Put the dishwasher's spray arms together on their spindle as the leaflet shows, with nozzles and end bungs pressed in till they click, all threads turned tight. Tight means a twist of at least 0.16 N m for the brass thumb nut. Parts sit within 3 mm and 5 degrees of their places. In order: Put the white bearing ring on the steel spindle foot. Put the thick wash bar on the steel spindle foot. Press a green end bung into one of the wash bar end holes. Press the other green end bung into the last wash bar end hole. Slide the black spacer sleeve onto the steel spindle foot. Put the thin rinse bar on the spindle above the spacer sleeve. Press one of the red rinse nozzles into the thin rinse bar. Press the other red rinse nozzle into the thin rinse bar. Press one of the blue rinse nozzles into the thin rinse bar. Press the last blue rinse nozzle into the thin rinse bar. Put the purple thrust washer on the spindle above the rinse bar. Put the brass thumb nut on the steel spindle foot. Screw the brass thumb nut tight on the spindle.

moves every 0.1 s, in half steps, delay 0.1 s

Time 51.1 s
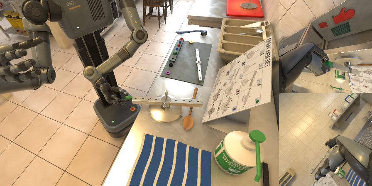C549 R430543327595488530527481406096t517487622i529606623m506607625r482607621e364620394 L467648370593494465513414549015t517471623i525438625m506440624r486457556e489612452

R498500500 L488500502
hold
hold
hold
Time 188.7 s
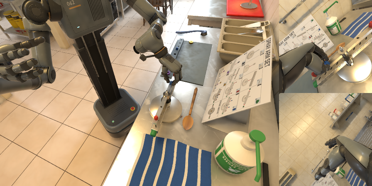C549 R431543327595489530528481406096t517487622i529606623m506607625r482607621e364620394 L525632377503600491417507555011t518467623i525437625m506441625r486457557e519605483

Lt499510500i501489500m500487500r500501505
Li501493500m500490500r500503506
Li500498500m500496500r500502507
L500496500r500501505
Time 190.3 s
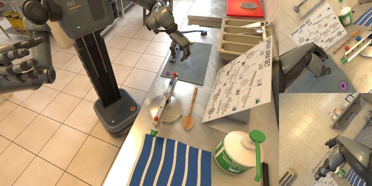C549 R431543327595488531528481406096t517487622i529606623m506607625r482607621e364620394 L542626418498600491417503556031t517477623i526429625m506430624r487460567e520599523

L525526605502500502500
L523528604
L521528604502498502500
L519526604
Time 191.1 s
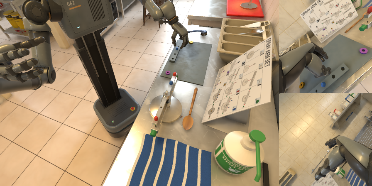C549 R431543327595488530528481406096t517487622i529606623m506607625r482607621e364620394 L551638464495600491417501555031t517477623i526429625m506430624r487460567e492587560

L512536585
L509538564
L505536537
L502530512
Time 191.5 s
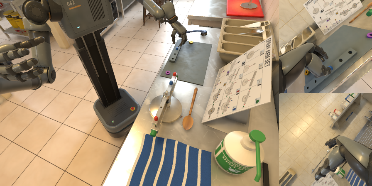C549 R431543328595488530528481406096t517487622i529606623m506607625r482607621e364620394 L553646481495600492416500555031t517477623i526429625m506430624r487460567e480581567

L500518500
hold
hold
hold
L500500500500500502500
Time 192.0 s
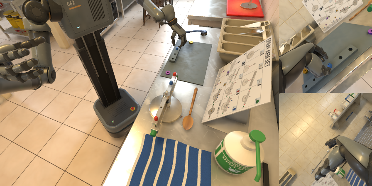C549 R431543327595489530528481406096t517487622i529606623m506607625r482607621e364620394 L553649481495600492416500555031t517477623i526429625m506430624r487460567e479583567

hold
hold
hold
L500514500
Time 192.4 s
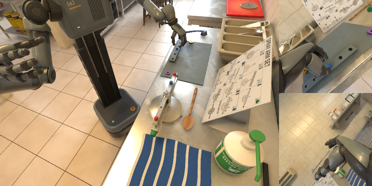C549 R431543327595489530528481406096t517487622i529606623m506607625r482607621e364620394 L554649481494599492416499555031t517477623i526429625m506430624r487460567e480582567

L500528500
L502528500500500498500
L500522498
L500514500
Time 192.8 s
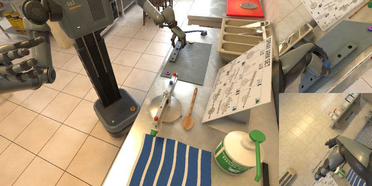C549 R431543327595489530528481406096t517487622i529606623m506607625r482607621e364620394 L554654481495600492416500555031t517477623i526429625m506430624r487460567e479585566

hold
hold
Lt500498500i500502500m500503500
Lt500496500i500505500m500505500
Lm500505500
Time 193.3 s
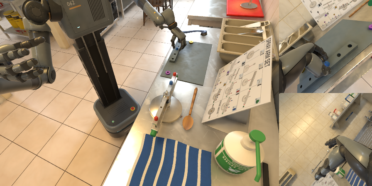C549 R431543327595489530528481406096t517487622i529606623m506607625r482607621e364620394 L554655481495600492416500555029t517476623i526430625m506431625r487460567e479586565

Lt500497500i500505500m500505500
Lt500497500i500505500m500501500
Li500505500m500500499
Lt500497500i500505500
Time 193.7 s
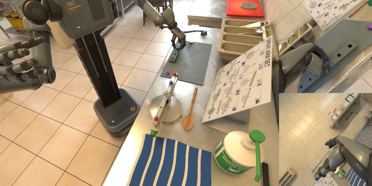C549 R431543327595489530528481406096t517487622i529606623m506607625r482607621e364620394 L554655481495600492416500555021t517472623i525436625m506434625r487460567e479586565

Lt500497501i500505500
Lt500497500i500505500
Lt500496500i500501500
L500500500i500503499m500501500
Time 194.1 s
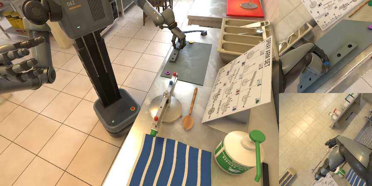C549 R431543327595488530528481406096t517487622i529606623m506607625r482607621e364620394 L554655481495600492416500555016t517470624i525441625m506434624r487460567e479586565

Lt501491497i500506498m500504499r500499498
Lt502486495i499509497m500506498r500500497
Lt502486495r500500497
Li499511496m500504499r500500497
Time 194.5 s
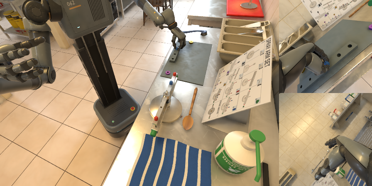C549 R431543327595488530528481406096t517487622i529606623m506607625r482607621e364620394 L554655481495600492416500555011t516467623i525441625m506437623r487459565e479586565

Lt503488497r500500497
Li499512496r500500497
L500500500r500500497
Lt503490497i499511496m500499500
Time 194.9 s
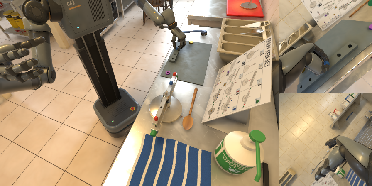C549 R431543327595488530528481406096t517487622i529606623m506607625r482607621e364620394 L554655481495600492416500555009t516466623i525440625m506441622r487460561e479586565

L500496500t503492498i499509497r500499497
L500478500
L499458496t503493498
L496446473r500499499
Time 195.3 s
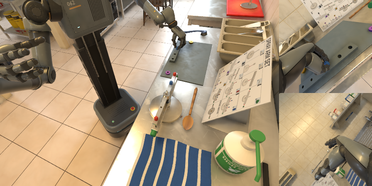C549 R431543327595489530528481406096t517487622i529606623m506607625r482607621e364620394 L554652481495600492416500554010t516466623i525440625m506440622r487459557e479585566

L494442445
L492450420
L490462405t502490497i499510496m500501500r500499499e566518465
L489470399t502488497i499511497m500502500
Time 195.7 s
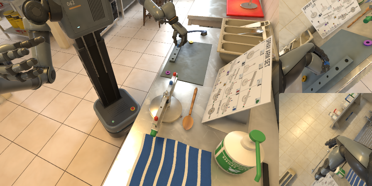C549 R431543328595488530528481406096t517487622i529606623m506607625r482607621e364620394 L552641468495600492416500554010t517467623i525441625m506440622r487458557e486585564

L489472397t503487496i499512496
L487472399t503486496
L485472399t503486496i499514495m500503499
L485470399
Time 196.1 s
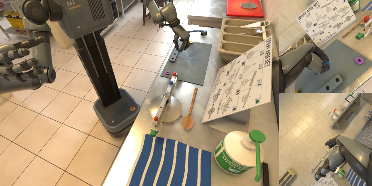C549 R431543327595489530528481406096t517487622i529606623m506607625r482607621e364620394 L549634445495600492416500555009t516466623i525441625m506441623r486457556e503590552

L484468401
L482466400
L480464402
L476462403498500500500
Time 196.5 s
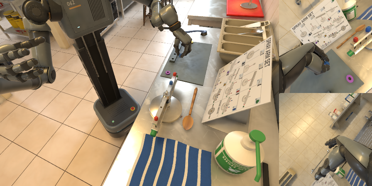C549 R431543327595489530528481406096t517487622i529606623m506607625r482607621e364620394 L545628423495600493416499555008t516466623i525441625m506442622r486457556e517594533

L472464403
L468466402
L464468404
L461474405
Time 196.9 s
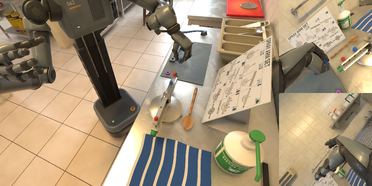C549 R431543327595489530528481406096t517487622i529606623m506607625r482607621e364620394 L539620402495600492416500554008t516466623i525441625m506442622r486457556e525598510

L459478405
L455482404
L453486406e492490402
L453492406
